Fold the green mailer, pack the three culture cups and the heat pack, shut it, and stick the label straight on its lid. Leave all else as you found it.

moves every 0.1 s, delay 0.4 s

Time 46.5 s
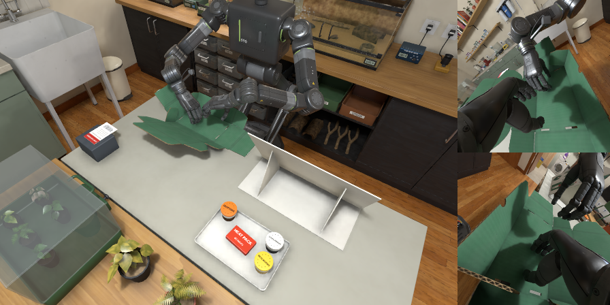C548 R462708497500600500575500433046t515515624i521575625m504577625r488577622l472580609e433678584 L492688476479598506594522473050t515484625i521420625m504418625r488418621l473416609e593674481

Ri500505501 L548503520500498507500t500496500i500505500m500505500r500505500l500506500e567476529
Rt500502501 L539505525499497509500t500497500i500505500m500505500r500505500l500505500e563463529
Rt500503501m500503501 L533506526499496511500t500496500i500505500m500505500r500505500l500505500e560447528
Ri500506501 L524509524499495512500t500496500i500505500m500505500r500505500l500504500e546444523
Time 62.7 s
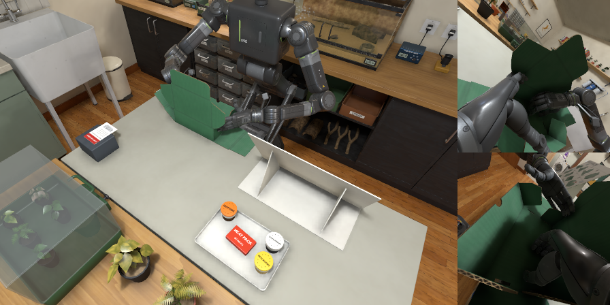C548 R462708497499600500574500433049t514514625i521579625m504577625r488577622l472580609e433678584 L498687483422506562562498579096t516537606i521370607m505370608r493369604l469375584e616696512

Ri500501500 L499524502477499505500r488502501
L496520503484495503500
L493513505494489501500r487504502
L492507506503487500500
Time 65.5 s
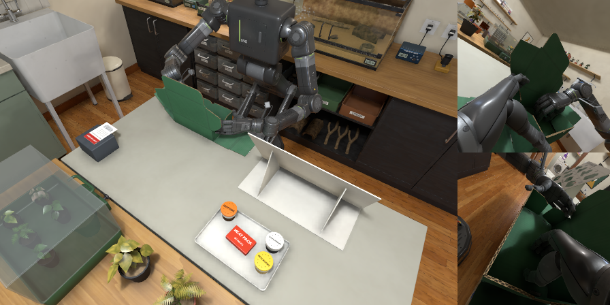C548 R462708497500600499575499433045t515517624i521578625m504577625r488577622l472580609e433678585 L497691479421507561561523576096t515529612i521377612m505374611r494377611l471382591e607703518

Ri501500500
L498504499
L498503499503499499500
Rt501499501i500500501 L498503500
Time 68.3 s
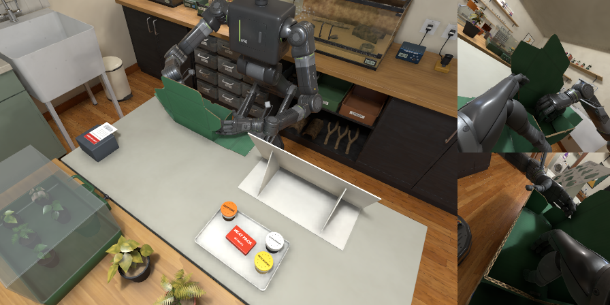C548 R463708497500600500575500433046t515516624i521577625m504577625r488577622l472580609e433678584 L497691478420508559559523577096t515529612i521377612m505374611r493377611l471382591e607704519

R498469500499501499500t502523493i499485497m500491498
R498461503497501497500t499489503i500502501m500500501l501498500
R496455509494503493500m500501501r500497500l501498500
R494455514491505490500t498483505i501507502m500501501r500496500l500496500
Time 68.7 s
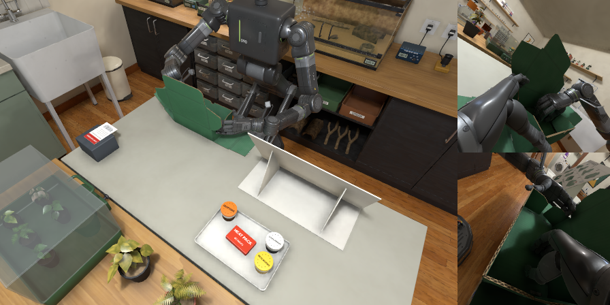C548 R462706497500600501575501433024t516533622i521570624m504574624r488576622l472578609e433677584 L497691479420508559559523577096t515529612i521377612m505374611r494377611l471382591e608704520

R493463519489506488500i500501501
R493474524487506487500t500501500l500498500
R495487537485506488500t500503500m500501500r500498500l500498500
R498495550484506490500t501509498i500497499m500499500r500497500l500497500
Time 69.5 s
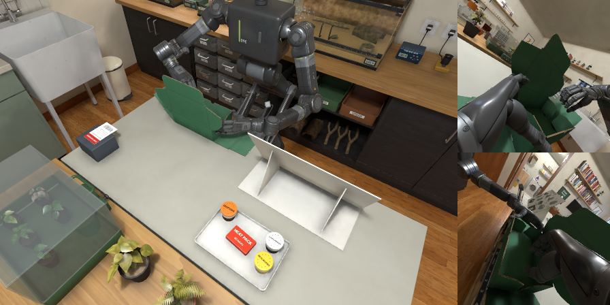C548 R460682512521594473562466430028t515527624i521569625m504571625r488569622l472571609e427679608 L497691479420508559559523577096t515529612i521377612m505374611r494377611l471382591e608704520

R492505542484502494500t501508498i500495499m500496499r500498500l500498500
R483512534481501493500t500500501i500497500m500497500
R474523529479500493500t499500500i500499500m500500501r500498500l500498500
R470537524478499494500t500504499i500498500m500499500
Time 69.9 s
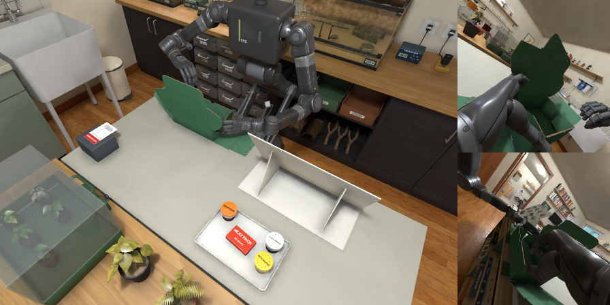C548 R460682533526583451555446436024t515529624i521567626m504569625r488567622l472569609e433678643 L497691479420508559559523577096t515529612i521377612m505374611r493377611l471382591e608704520

R471545520479499495500t499500500i500499500m500497500r500498500l500498500
R477546515482499495500t500503499i500498499m500498499
R483537507487499496500t500497501i500501500m500499500
R486522495t500499500i500500501
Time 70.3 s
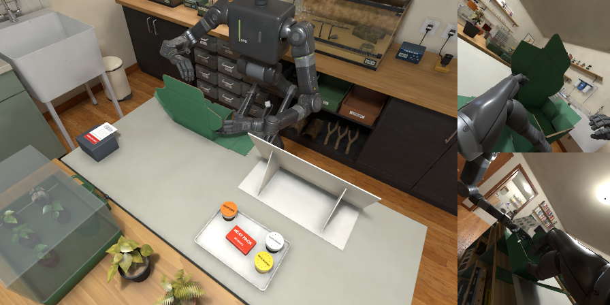C548 R452688545532565431550427454018t515532624i521564625m504567625r488565622l472567609e452689655 L498691479420508559559523577096t515529612i521377612m505374611r493377611l471382591e608704520

R484509482t501506499i500497500m500498500
R478502468t501514496i500492498m500496499e476502470
R472501458t500497501i501500500m500501500e471501460
R468500452i500503501m500500501e470499452
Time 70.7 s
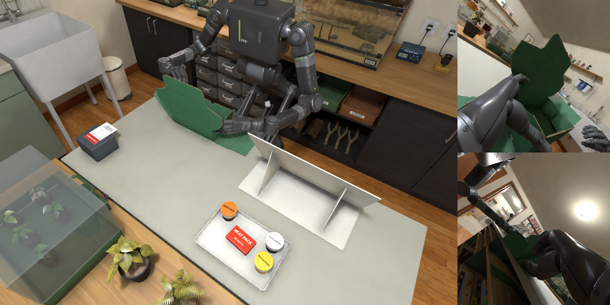C548 R445702548535549420546417469016t515533624i521563625m504564625r488563622l472565609e463698650 L497691479420508559559523577096t515529612i521377612m505374611r493377611l471382591e608704520

R472500458e476498456
R483499474
Rt500499500i500501500
hold
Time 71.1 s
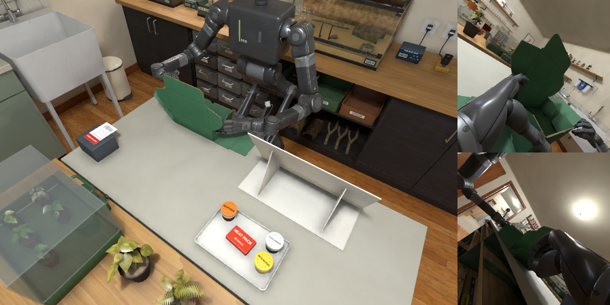C548 R436702537536549421546417469008t516538623i521559625m504563625r488563622l472565609e455699640 L497691479420508559559523577096t515529612i521377612m505374611r493377611l471382591e608704520

hold
hold
hold
R500500499
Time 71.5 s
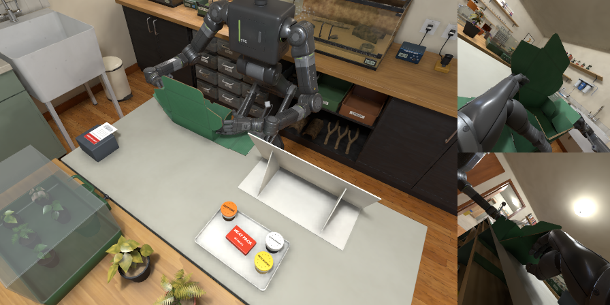C548 R430702528536549421546417469016t515531624i521562625m504563626r488563622l472565609e449698628 L497691479420508559559523577096t515529612i521377612m505374611r494377611l471382591e608703520

R499501499
hold
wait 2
R496498495500497501500
R493496492501495501500t500498500i500502500m500502500r500502500l500501500 L499503499503499499500
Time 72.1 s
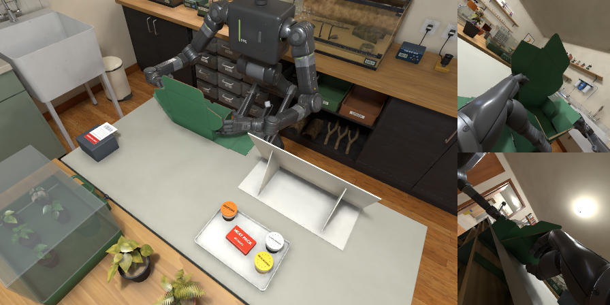C548 R430703528535549421546417469016t515531624i521562625m504563626r488563622l472565609e449698628 L497691479420508559559523577096t515529612i521377612m505374611r494377611l471382591e608703520

R495491491504493503500
R502487492506492505500t500497500i500502500m500503500r500503500l500503500 L499503499502499499500
R509482491508491507500i500502500 L499504500502499499500
R514479490510490508500t500498500i500502500m500502500r500502500l500503500
R516476488512490510500t500497500i500504500m500503500r500503500l500504500 L499503500502499499500
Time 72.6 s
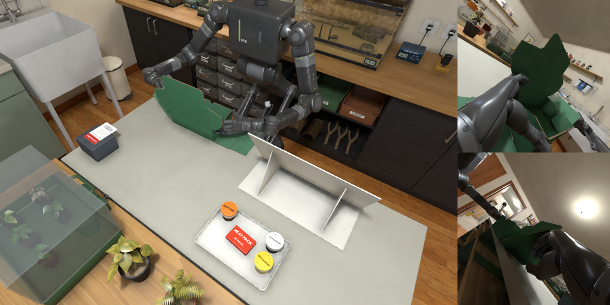C548 R428702526538550423548418470018t515530624i521563625m504563626r488564622l472566609e445696624 L497691479419507559559523578096t515529612i521377612m505374611r493377611l471382591e608704520

R518476487513489510500i500502500l500502500 L499503499502498499500
R519478485514489508500t500495500i500505500m500506500r500505500l500504500
R521481484515491505500t500498500i500502500m500504500r500502500l500502500
R524484483517493502500t500494500i500505500m500508499r500505500l500505500 L500504500503499499500
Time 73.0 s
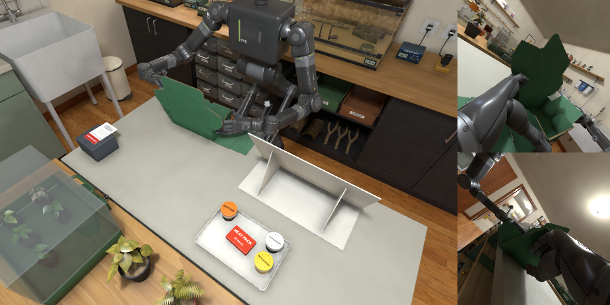C548 R432695523542562434559426468023t515528624i521566625m504566626r488567622l472569609e437690621 L497691479419507558558523578096t515529612i521377612m505374611r493377611l471382591e608704521

R525487483517495499500t500496500i500504500
R517491489512497498500m500506500
Rm500504500
Rm500503501
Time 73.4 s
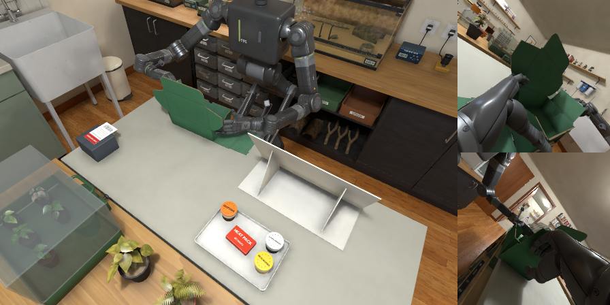C548 R440688518543578453571439464031t515524624i521570625m504570625r488571622l472573609e431683612 L497691479418507557557523579096t515529612i521377612m505374611r493377611l471382591e608704521

L499503500
Rm500501501
R502499495502500500500t500497500i500503500m500504500r500503500l500503500
R504497488505499501500
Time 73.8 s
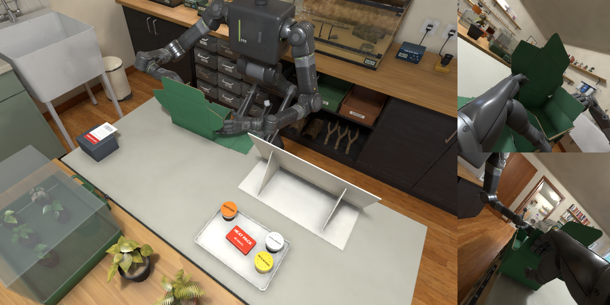C548 R445686515545583466571444458040t515520624i521574625m504576625r488574622l472576609e429681607 L497691479418507556556523580096t515529612i521377612m505374611r493377611l471382591e608704522

R507496483506499503500t500496500i500504500m500506500r500504500l500505500
R511498484506499504500i500504500
R515502486505499504500i500505500m499504501
R516507488503500503500
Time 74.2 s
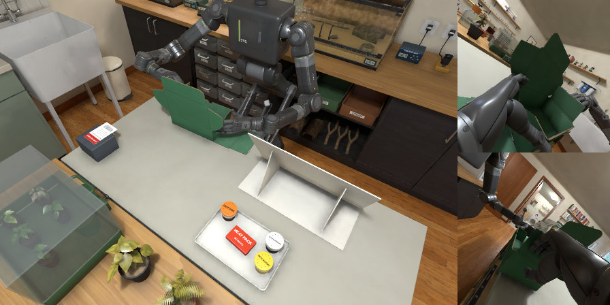C548 R445685514546583467571444457042t515519624i521575625m504577625r488576622l472577609e429681605 L497691479418507556556523580096t515529612i521377612m505374611r493377611l471382591e608704522

R515510490503500504500i500505500
R512512494504500506500e499498497
R508513496505500509500i500501501m500501501l500499500
R505516497506500511500i500498500m500500501
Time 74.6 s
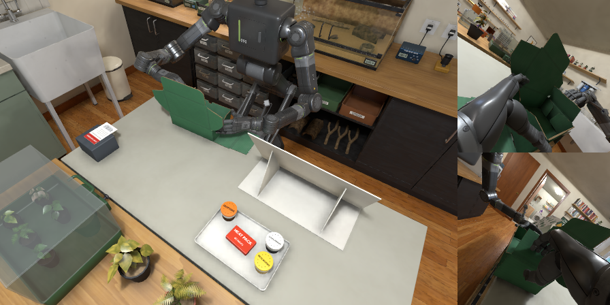C548 R449685509542587474574450455047t515516624i521577625m504580625r488579622l472581609e429679598 L497691479418507556556523580096t515529612i521377612m505374611r493377611l471382591e608704521

R505517497507500512500t500501500i500499500m501500500r500499500l500498500
R505518497507500512500t501507499i500497499m501498499
R504521498507500511500t501515498i500494499m500497499r500498500l500498500
R503521498507500510500t501513498m500496500r500497500l500497500
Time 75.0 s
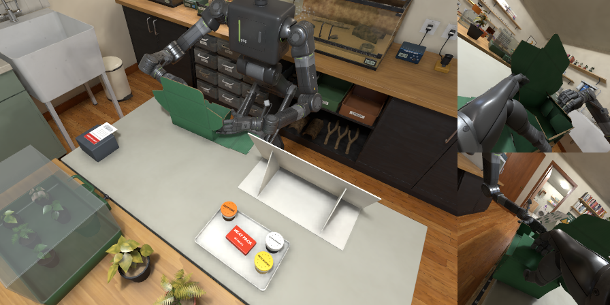C548 R453689507536591478577458452050t515516624i521581625m503581625r488579622l472581609e429678597 L497691479418507556556523579096t515529612i521377612m505374611r493377611l471382591e608704521

R502520499506500508500t500506500i500499501m500499501
R502520499504500506500
R501517500502500504500t501505499m500501500
R499514501502500503500t501509499i500495500m500497500r500499500l501498500
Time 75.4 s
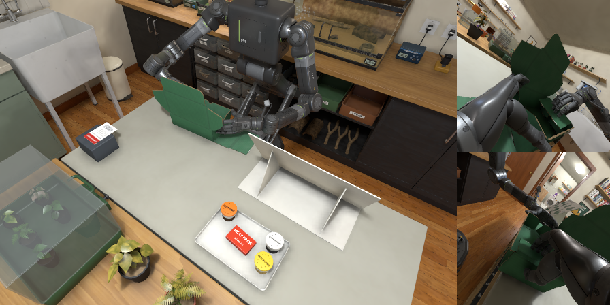C548 R454696506522597486582474449044t515519624i521577625m504579624r488578622l472579609e428677595 L497691479418507556556523580096t515529612i521377612m505374611r493377611l471382591e608704521

R498511501t501511498i500494499
R498508501501500501500t501511499i500493499m500496500r500498500l500498500
R499505501t501511498i499493499m500496499r500497500l500498500
R498503501t501512498i499493499m500496499l500498500
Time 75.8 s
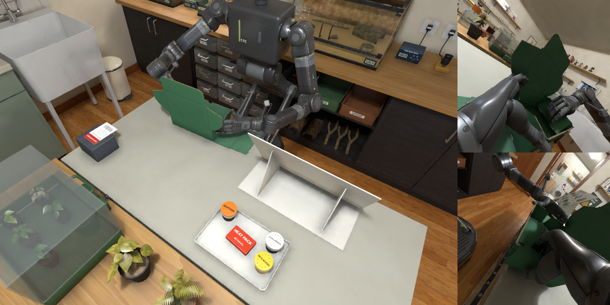C548 R453703506513599492584485448043t515520624i521577626m504578625r488576622l472577609e429677594 L497691479418507556556523580096t515529612i521377612m505374611r493377611l471382591e608704521

R498503501t501513497i499492499m500496499l500498500
Rt501514497m500496499r500497499l500498500
Rt501514497i500491498m500495499
Rt501515497i500490498
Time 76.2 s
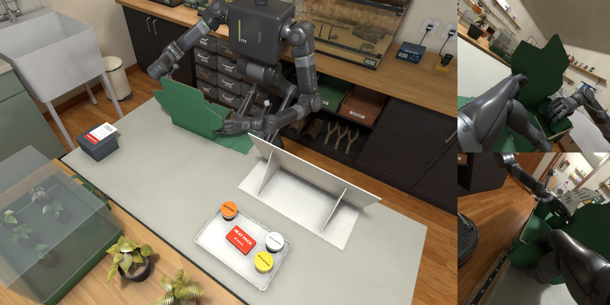C548 R453705507511599493584487448035t515524624i521574625m504575625r488574622l472574609e429677594 L497691479418507556556523580096t515528612i521377612m505374611r493377611l471382591e608704521

Rt501516496i500490498m500495499l500499500
Rt501517496i500489498m500495499
Rt502518495m500494499
R499502500500500499500t502519495i499488498r500497500
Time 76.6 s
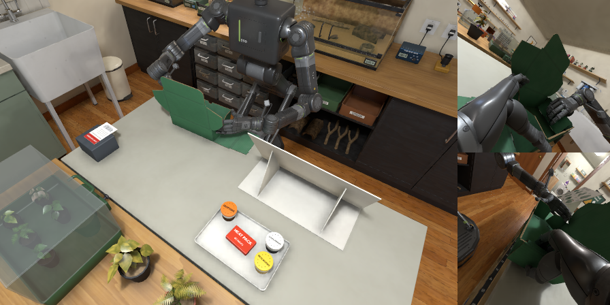C548 R452705507511599493585487448032t515526623i521573625m504574625r488573621l473572609e429677594 L497691479418507556556523580096t515528612i521377612m505374611r493377611l471382591e608704521

R498503501t502520494
R497503501499500498500t502521494i499487497m500494498
R496503501499500497500t502523493i500485496m500492498r500496499l500499500
R496503501499500497500
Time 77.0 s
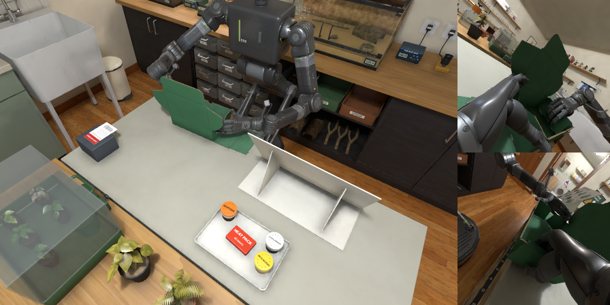C548 R452705507511599493584487448031t515526623i521572625m504573625r488572621l472571609e429677594 L497691479418507556556523580096t515528612i521377612m505374611r493377611l471382591e608704521

R496502501499501498500t502523493i500484496m501491498r500495499
R496502502498501497500
R496502502498501497500t502523492i499482495m501490497l500499500 Lt500499501m499501501r494501501
R496502502498500497500t502524491r501494499 Lt500498502i500501501
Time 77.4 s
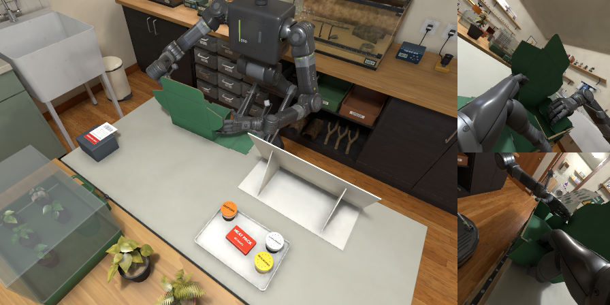C548 R452705507514599492584484449028t515529623i521572625m504573625r487572622l472571609e429677595 L497691479418507556556523580096t515528612i521377612m505374611r493377611l471382591e608704521

R496502502499500497500t502525491i499480495m500489496l500498500 Lt500499501r494502502
R496502502499501497500 Ll500501501
R496502501499501497500t502525491i499479494m500488496r500493498l501497500 Lt500499501i500501501m499502501r494503503l501502502
hold
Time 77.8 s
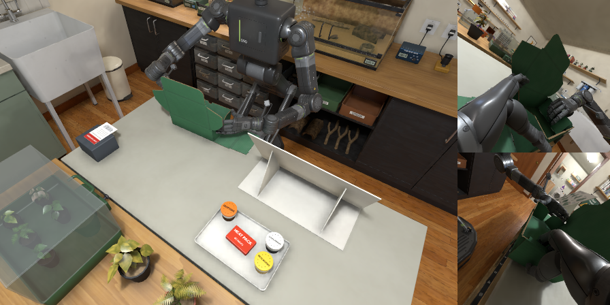C548 R451705508516598490584481449027t515530623i521572625m504573626r487572622l472570609e429678596 L497691479418507556556523580096t515528613i521377612m505374611r493377611l471382591e608704521

R497503501 Lm499501501r495503502l500501501
R497505501501501501500 Lt500501499i500499499m499500500r495501500l499499499
R498506501502501503500 Lt500504497i500496498m499498499r495497497l499495495
R498508501502501504500 Lt500508494i500492494m499494496r497493493l498492492
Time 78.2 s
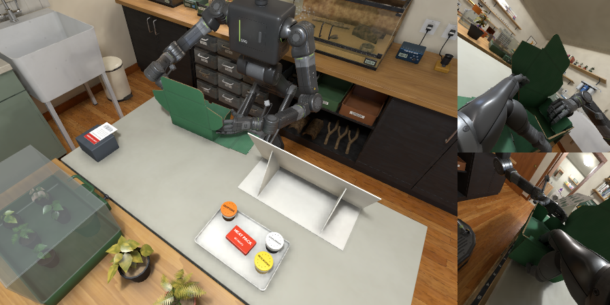C548 R451705508519597489583478450026t515531623i521572626m504573625r488572622l472570610e429679596 L497691479417507556556523580096t515527614i521378613m505375612r493377612l472383592e608704521

R498509501503501504500 Lt501507494m499495496r497493494l498493492
R497511501504501504500 Lt501505495r496494495
R498512500504501505500 Lm499499499r493494495
R497513501504501505500t503527488i500482495m500491497r500496499l500499500 Lr492495496
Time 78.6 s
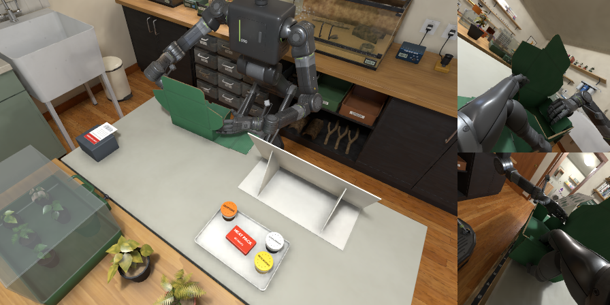C548 R451705508516598490584481449026t515531623i521572625m504572625r487572622l473570610e429678596 L497691479418507556556523580096t514530613i521376612m505374612r493376610l471381590e608704522

R497514501505501505500 Lr494496497
R497515501 Lr493498499
Lr493499500
Lr492500501
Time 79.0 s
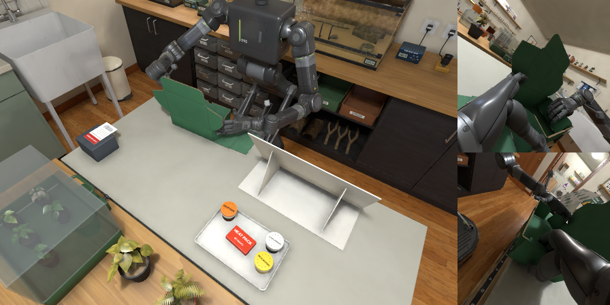C548 R451705508511599492585487449025t515531623i521571625m504572625r487571621l473569610e429677595 L497691480418507556556522580096t515536607i521371607m505369608r492369604l470376585e608704522

Lr492501501
Lr491501502
R496512501502501500500 Lr491502502
R496507502500501497500 Lr491502502
